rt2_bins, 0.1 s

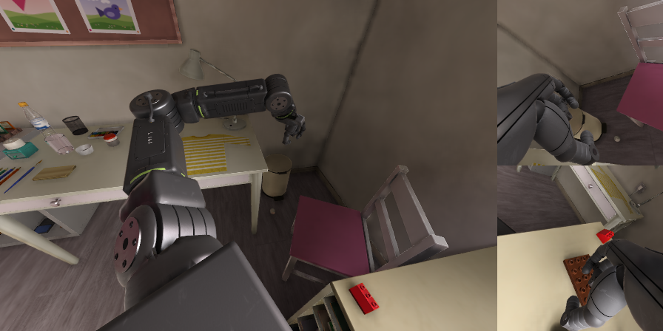R 333 -213 848, 0 0 -100, -1 100 0, 22, tips 14 15 90, 13 63 92, 5 37 62, -8 34 55, -18 33 50. L 502 377 987, 0 -1 -100, -100 -10 0, 22, tips 14 -16 90, 13 -63 92, 5 -37 63, -8 -34 55, -18 -33 50. Base. Head 55 41. Camera 100 69 1303, 43 62 -66, 82 -57 0

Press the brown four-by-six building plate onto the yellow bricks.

0 128 128 128 128 128 128 185 128 128 128 128 128 128 128 128 128 128 128 128 128 128 128 128 128 128 128 128 128 184 128 128 128 128 128 128 128 128 128 128 128 128 128 128 128 128 126 135 128 128
